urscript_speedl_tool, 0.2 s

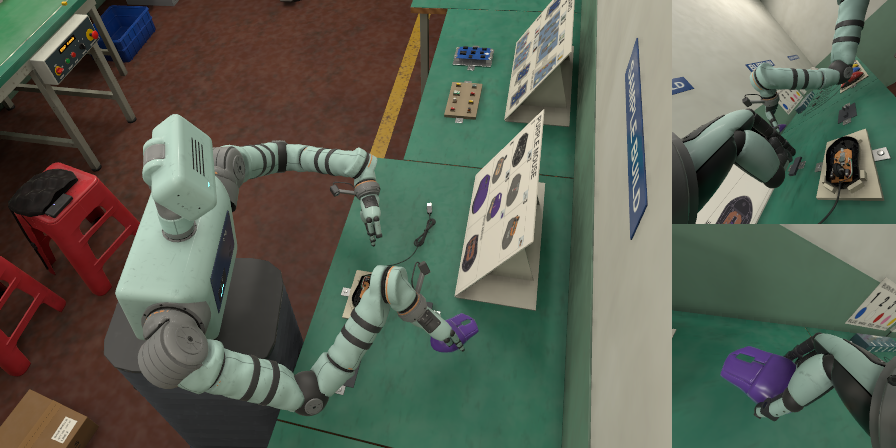R 102 1135 595, 32 93 20, 56 -1 -83, 46, tips 13 -1 104, 13 78 107, 5 38 54. L -51 1120 856, 4 83 -55, -25 54 80, 0, tips 18 -37 68, 15 -40 104, 5 -36 62. Base. Camera 1238, -10 77 63, 99 13 0

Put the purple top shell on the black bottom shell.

speedl(in_tool([-0.033, -0.129, -0.012, 0.16, 0.02, -0.35]), a=5) # right
rq_move(156) # right
set_thumb([0.000, 0.000, 0.000]) # right
set_index([0.000, 0.000, 0.000]) # right
set_middle([0.000, 0.000, 0.000]) # right
speedl(in_tool([0.000, 0.000, 0.000, 0.00, 0.00, 0.00]), a=5) # left
rq_move(255) # left
set_thumb([0.000, 0.000, 0.000]) # left
set_index([0.000, 0.000, 0.000]) # left
set_middle([0.000, 0.000, 0.000]) # left
set_base([0.000, 0.000, 0.00])
